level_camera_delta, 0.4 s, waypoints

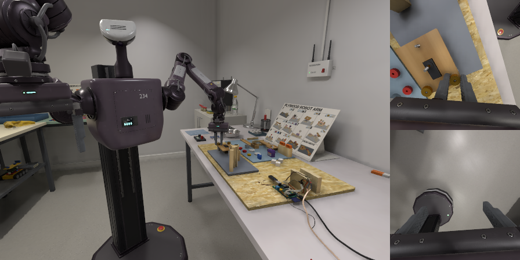R -275 111 321, 0 100 0, -73 0 -68, 110. L 131 338 1076, 1 100 0, -95 0 30, 21. Base. Camera 410, -1 23 97, 100 3 0

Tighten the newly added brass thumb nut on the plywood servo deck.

R500500500500500500500 L500500500500504500511 B500500500
